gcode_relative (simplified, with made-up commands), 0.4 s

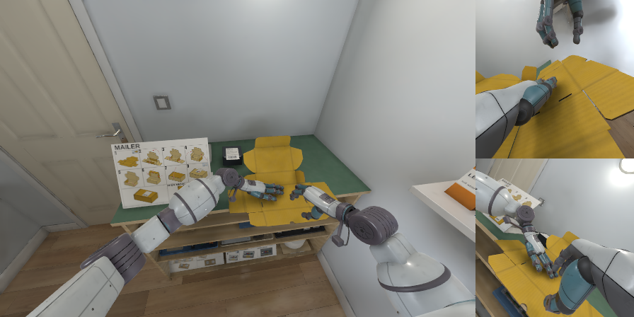R 492 -338 969, 41 13 -91, 87 25 43, 56, tips 21 19 153, 30 96 155, 5 96 155. L 639 -218 836, 1 -22 -97, -2 97 -22, 38, tips 72 -128 91, 37 -179 117, 6 -193 121. Base. Camera 149 -15 1530, 77 -14 -62, -18 -98 0

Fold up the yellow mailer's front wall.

T1 G91 G1 X-16.8 Y11.6 Z-50.9 A4.1 B-14.2 C-1.2 S56.2
T2 G91 G1 X0.0 Y0.0 Z0.0 A0.0 B0.0 C0.0 S21.7
T2 M100 (index) 0.5 1.8 1.4
T2 M100 (middle) 0.2 2.9 3.3
